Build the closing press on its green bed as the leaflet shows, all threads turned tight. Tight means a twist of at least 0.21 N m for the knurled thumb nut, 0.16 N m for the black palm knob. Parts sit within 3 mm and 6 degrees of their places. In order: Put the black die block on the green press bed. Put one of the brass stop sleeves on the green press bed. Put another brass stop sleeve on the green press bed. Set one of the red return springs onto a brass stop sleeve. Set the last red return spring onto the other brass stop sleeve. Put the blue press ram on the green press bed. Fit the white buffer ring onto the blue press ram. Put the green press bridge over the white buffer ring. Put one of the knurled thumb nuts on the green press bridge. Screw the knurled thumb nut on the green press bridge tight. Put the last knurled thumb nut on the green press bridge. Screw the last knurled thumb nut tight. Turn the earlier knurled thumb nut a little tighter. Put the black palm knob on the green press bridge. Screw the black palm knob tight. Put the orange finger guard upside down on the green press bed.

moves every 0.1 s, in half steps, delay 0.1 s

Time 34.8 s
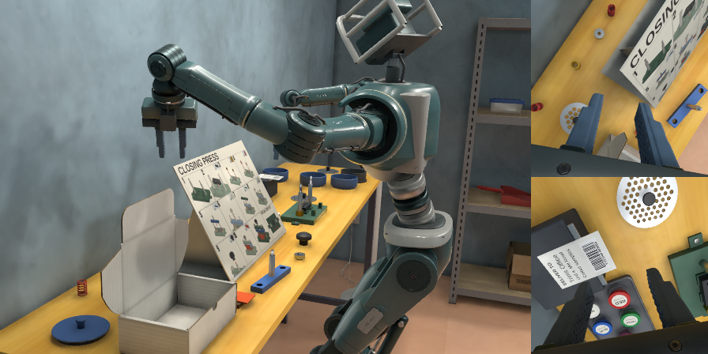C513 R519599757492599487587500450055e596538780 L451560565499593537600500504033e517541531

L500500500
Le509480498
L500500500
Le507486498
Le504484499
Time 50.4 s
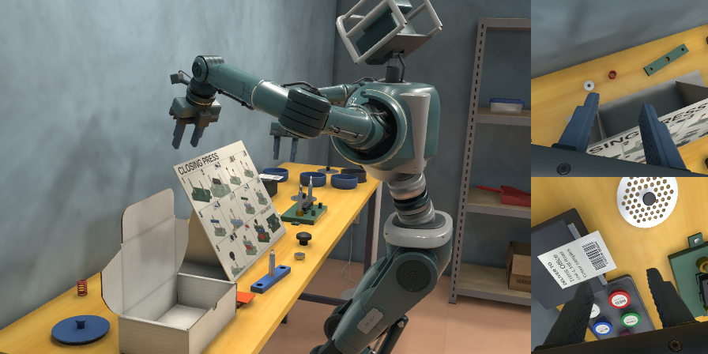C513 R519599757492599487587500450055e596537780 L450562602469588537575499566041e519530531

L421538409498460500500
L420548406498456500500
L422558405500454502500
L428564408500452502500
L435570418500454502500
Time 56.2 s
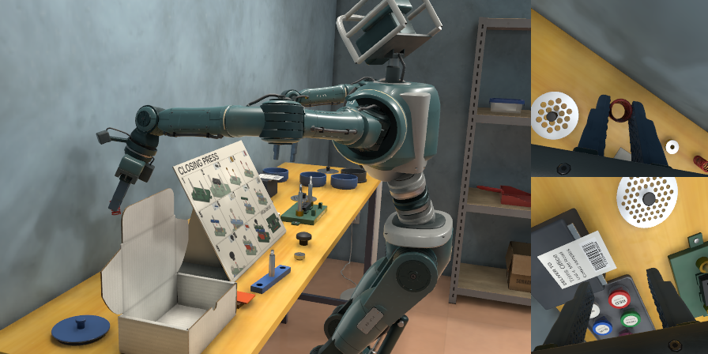C513 R519599757492599487587500450055e596537780 L418589568459591498497500600020e508535539

L550428566501530494500
L557430571501532496500e512478495
L566428578499534498500
L574432586499536498500
L581438590500538498500
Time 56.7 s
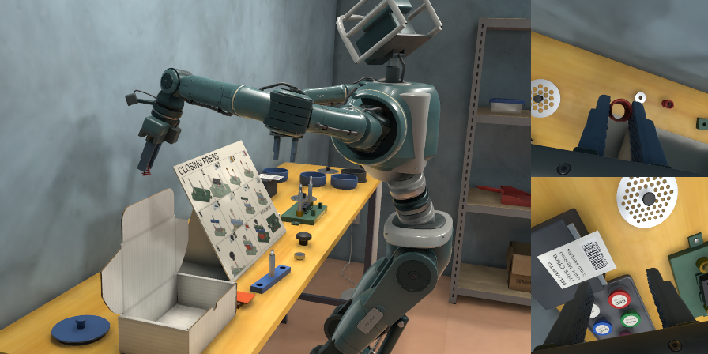C513 R519599757492599487587500450055e596537780 L435568589464593510528501596020e512530537

L583448590500538498500
L582458586502536500500
L581468583502536500500e501480506
L577476580502534500500e498478510
L576484578502534500500e495478513
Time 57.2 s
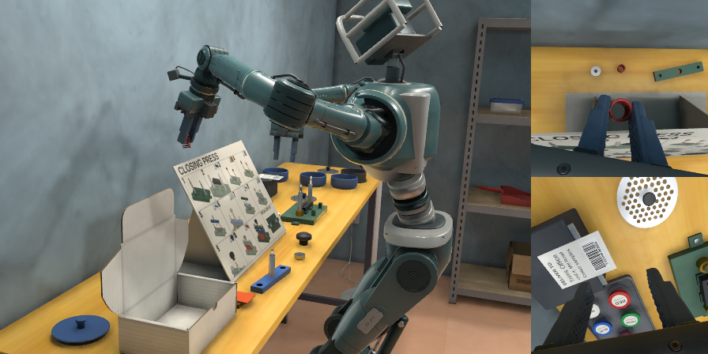C513 R519599757492599487587500450055e596537780 L454558609468592521555500583020e512526538

L578492579502532500500e490484514
L578498579504534501500e488486518
L576506578504534501500e485486521
L576512578504534501500e483484527
L578520579502534500500
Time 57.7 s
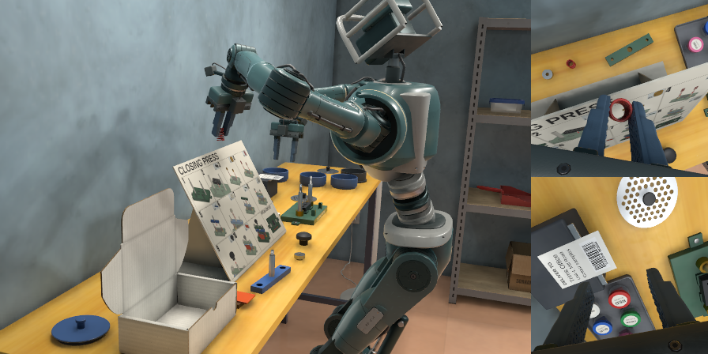C513 R519599757492599487587500450055e596537780 L475558632475591532579500561020e509521544

L581528581502536500500
L586538587504538501500
L587548589504538501500
L587556589504538501500e460484571
L584562586504538501500e460488581
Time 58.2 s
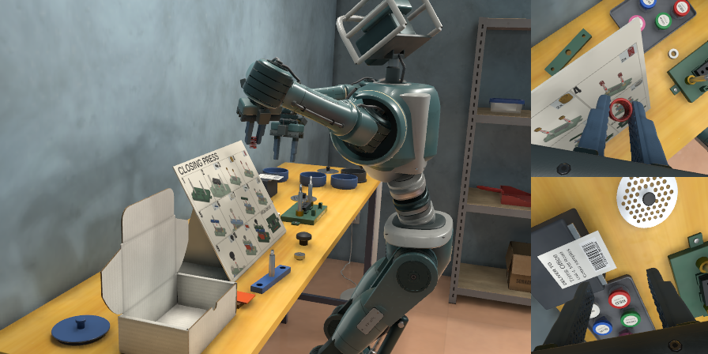C513 R519599757492599487587500450055e596538780 L495567653485591540594500535020e501518554

L583568584506536501500e459496591
L582574579506534499500
L582578578506530499500
L581576573508528500500
L580572569510524500500
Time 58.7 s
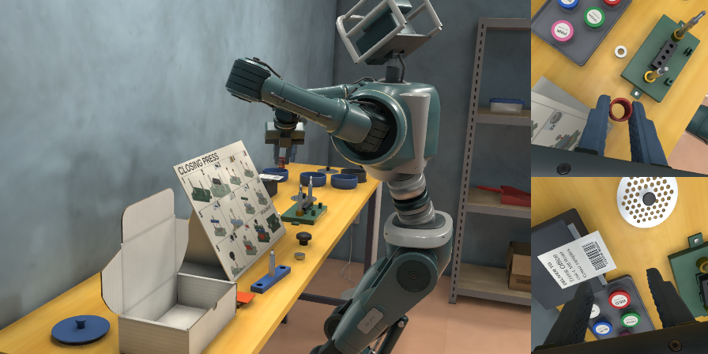C513 R519599757492599487587500450055e596537780 L518587676499588547600500502020e489519584

L568560558510518500500
L550542541508512500500e494526568
L529526524e496516540
L512510511
hold
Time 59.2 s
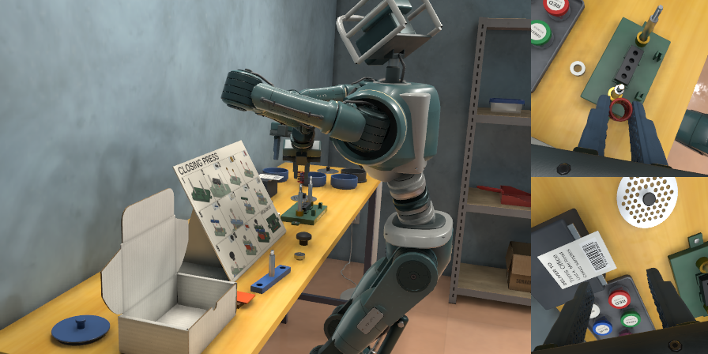C513 R519599757492599487587500450055e596538780 L530597685504586551600500492020e486525599

hold
L500500500
L502500511
L503502532
L503516540
L503540530
